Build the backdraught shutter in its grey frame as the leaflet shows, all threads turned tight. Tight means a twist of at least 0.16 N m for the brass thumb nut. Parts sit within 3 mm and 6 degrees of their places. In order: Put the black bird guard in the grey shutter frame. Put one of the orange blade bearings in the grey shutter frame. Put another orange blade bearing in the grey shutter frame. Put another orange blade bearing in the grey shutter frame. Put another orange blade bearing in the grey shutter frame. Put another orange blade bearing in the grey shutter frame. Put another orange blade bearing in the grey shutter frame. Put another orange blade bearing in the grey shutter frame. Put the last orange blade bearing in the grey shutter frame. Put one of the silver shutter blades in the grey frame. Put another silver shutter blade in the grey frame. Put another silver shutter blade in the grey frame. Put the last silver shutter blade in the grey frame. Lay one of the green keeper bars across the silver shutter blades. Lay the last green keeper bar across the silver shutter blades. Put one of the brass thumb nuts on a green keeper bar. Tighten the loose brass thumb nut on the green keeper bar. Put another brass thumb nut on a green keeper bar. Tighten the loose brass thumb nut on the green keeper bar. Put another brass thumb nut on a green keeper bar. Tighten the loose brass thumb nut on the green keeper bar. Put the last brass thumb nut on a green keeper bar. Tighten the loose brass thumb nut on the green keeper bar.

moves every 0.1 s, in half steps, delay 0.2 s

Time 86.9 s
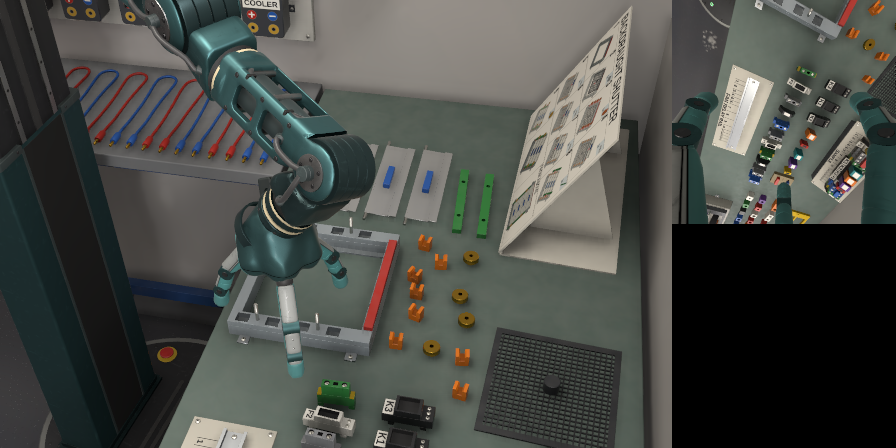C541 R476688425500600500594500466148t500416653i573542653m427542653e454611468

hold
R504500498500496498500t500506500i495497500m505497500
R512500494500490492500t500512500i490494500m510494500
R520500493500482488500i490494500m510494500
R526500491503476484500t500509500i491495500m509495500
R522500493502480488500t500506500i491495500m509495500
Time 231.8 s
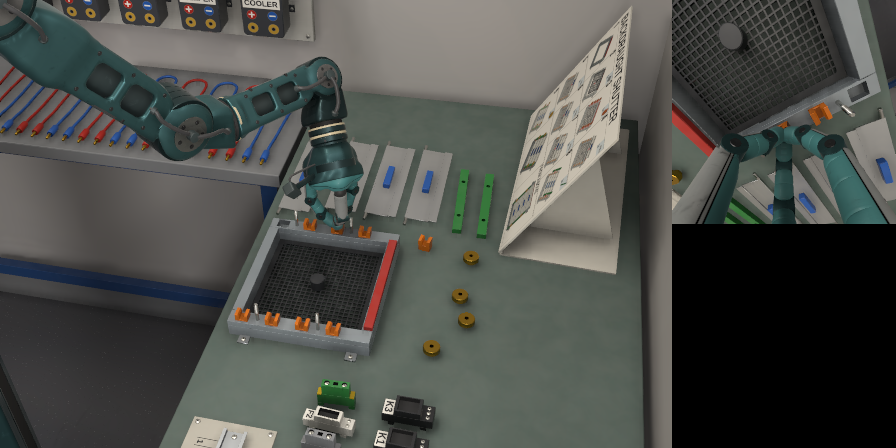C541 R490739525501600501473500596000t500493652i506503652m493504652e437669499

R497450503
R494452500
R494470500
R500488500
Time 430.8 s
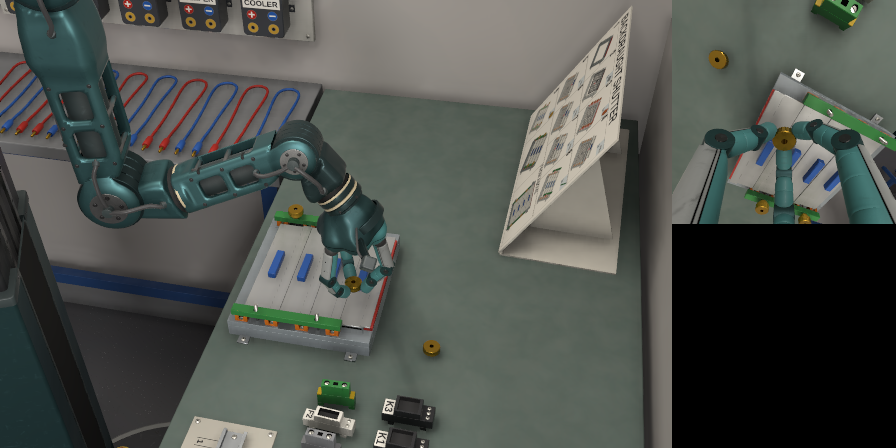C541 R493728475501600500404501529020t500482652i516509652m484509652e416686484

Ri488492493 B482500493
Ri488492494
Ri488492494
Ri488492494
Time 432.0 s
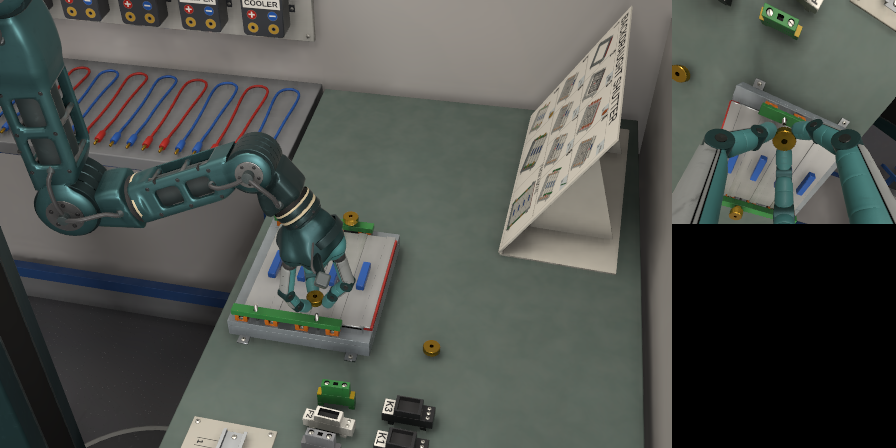C541 R482728470500600500405500532020t500482652i516509652m484509651e401686480

R498514499i488491493m511492494
R500522500i488491493m511492494
R503524499i488491493m511492494
R503518499500498500500i488491493m511492494
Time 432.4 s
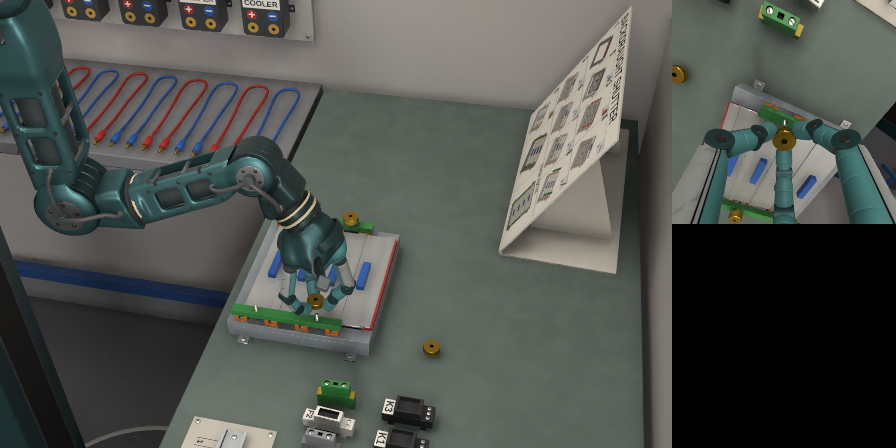C541 R482730469500600500405500532020t500482652i516509652m484509651e401686480

R502510501i488491493m511492494
R500502500i488491493m511492494
R499500497i488491493m511492494
R499502497i488491493m511492494
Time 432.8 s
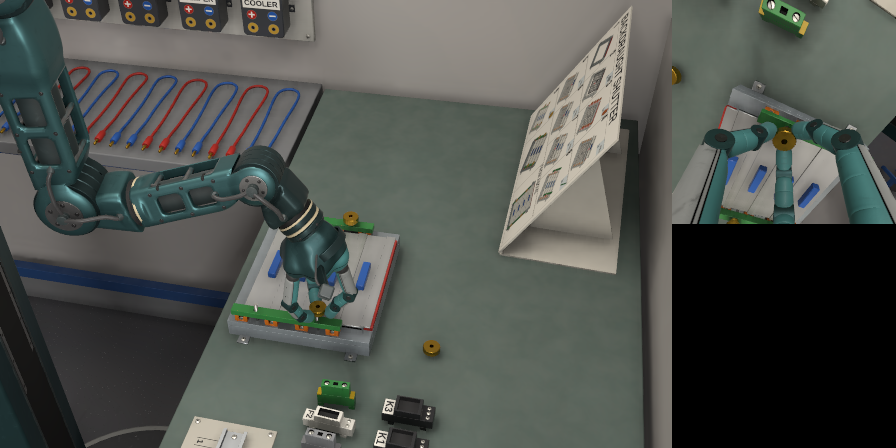C541 R483734470500600500405500532020t500482652i516509652m484509651e401686480

R498502499i488491493m511492494
R497502501i488491493m511492494
R497502501i489491493m511492494
R499502502i489491493m511492494
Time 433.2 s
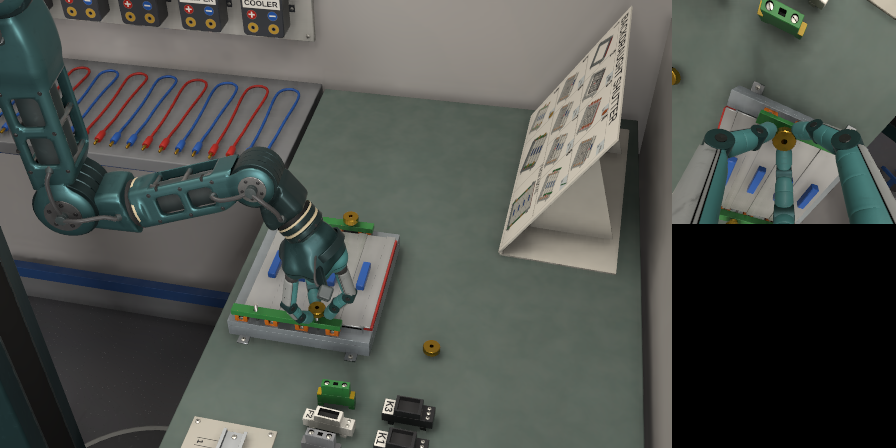C541 R483734469500600500405500532020t500482652i516509652m484509651e401686480

R501500503i489491493m511492494
R501504503i488491494m511492495
R503510499i489491494m511492495
R501512498i488491494m511492495
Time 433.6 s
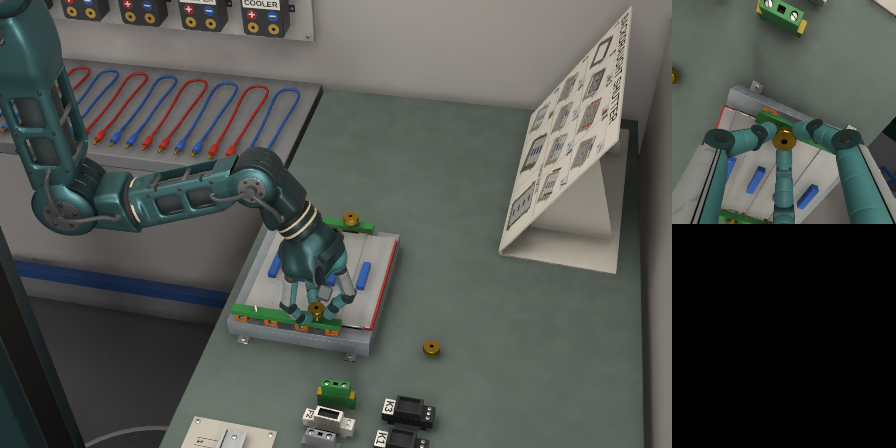C541 R482734470500600500405500532020t500482652i516509652m484509651e400686480

Ri488490493m511492494
Ri488490493m511492494
Ri488490493m511492494
Ri488490493m511492494
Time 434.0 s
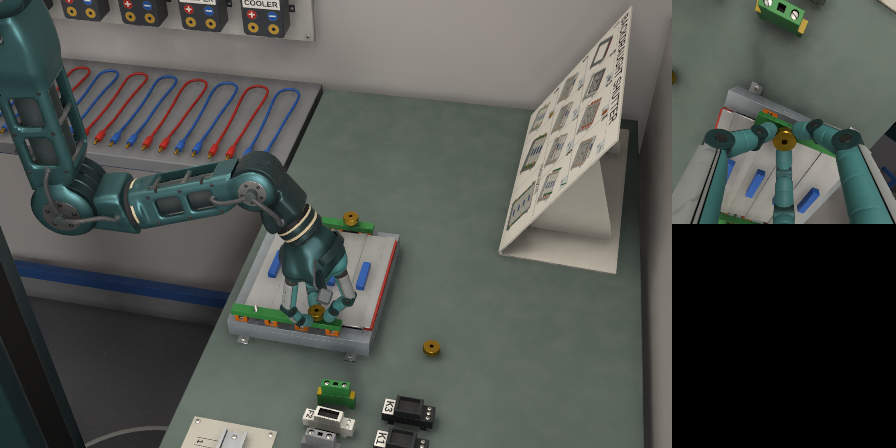C541 R482736469500600500405500532020t500483652i516509652m484509652e400686480

Rt500504498i494495497m506496497
Rt500499500i499500500m501500500
Ri501500500m499500500
Rt500498500i501501500m499501500
Rt500498500i502501500m498501500
Rt500497500i502501500m498501500
Rt500491500i508505500m492505500
Ri507504500m493504500
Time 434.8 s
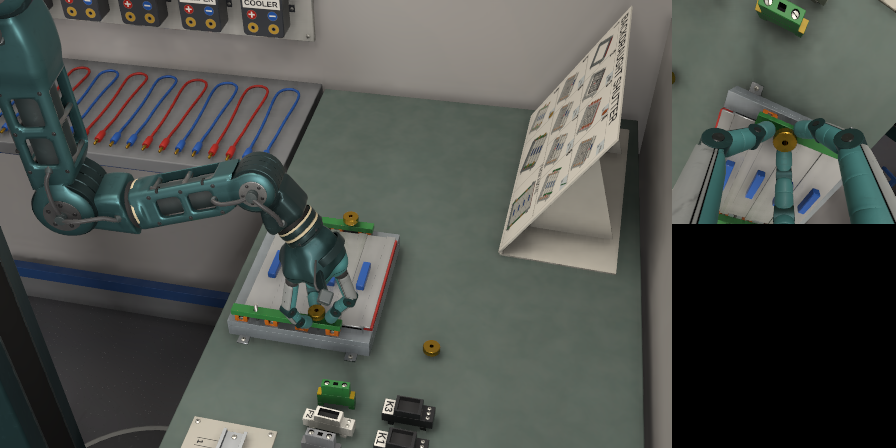C541 R483736469500600500405500532025t500480652i519511652m482511652e400686480

Rt500493500
hold
R491496504
R473490510
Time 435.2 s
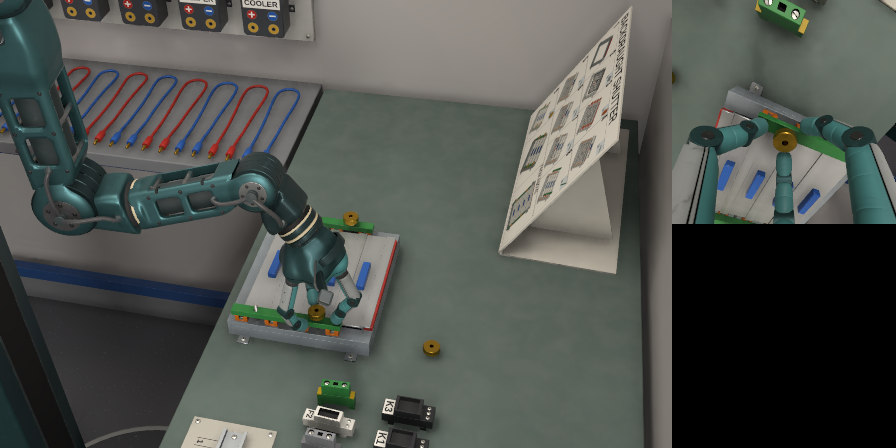C541 R483736469500600500405500532042t500471652i525515652m475514652e400686480

R466488506
R473494491
R475500483
R472500488501500503500t500507498
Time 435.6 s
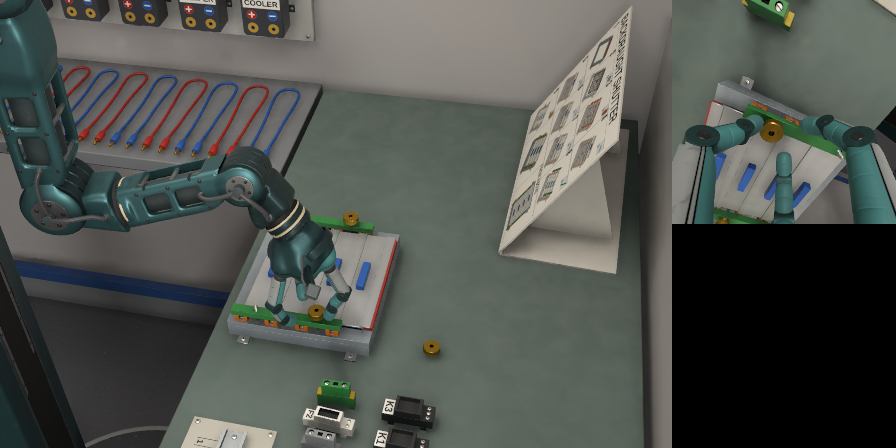C541 R478734470501600500405501531046t500465653i526515652m474515652e396685480

R470500499t500509498
R472502512t500510498
R479502525t500511498
R491500534
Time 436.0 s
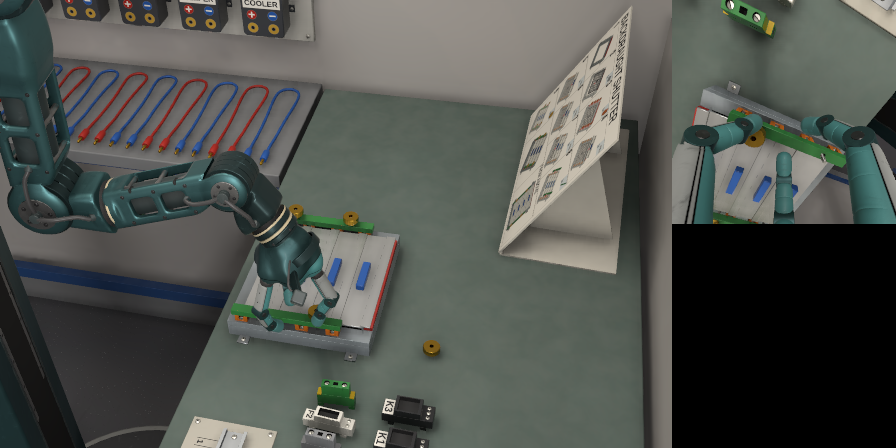C541 R473734468500600500405500532046t500466653i526515652m474515652e392685481

R504500537
R514500531t500501500
R520502521t500497500
R523500511t500495501
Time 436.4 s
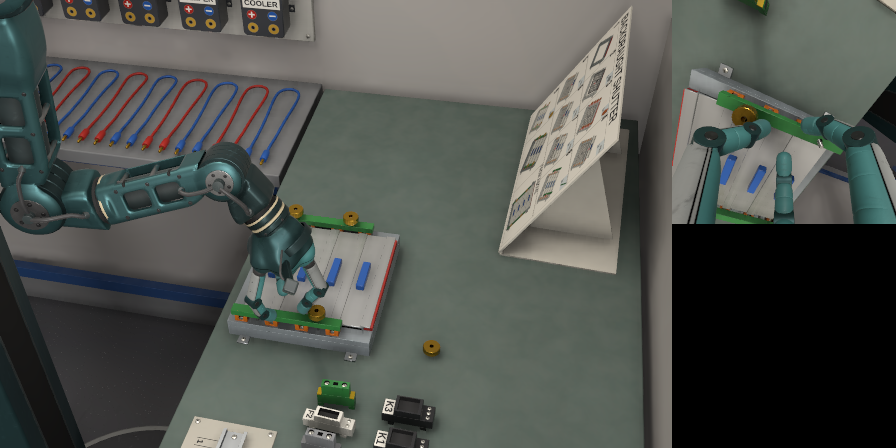C541 R471734474500600500405500532039t500475652i526515652m474515652e389685480

R523498500
R522500490t500494501
R518500481t500493502
R513500470t500493502
